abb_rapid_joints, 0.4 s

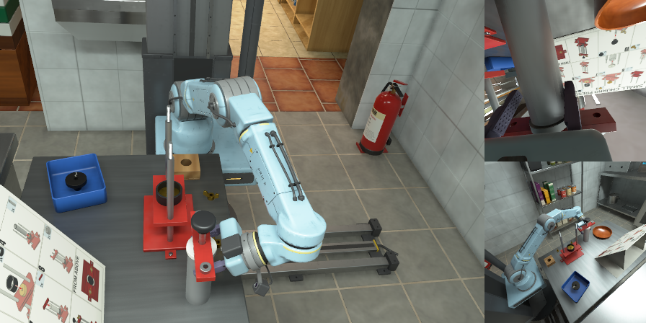R joints -10 53 5 58 -101 114 77, 706 -29 124, -1 -89 -46, 100 -1 0, 69. Torso joints 360. Camera 1186 -103 804, -74 19 -65, 16 98 11
MoveAbsJ [-10.2,52.5,4.9,57.7,-100.9,114.1,77.2], vmax, fine, tool0;
g_MoveTo 68.7;
Set_torso [359.9];

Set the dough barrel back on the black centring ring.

g_MoveTo 17.0;
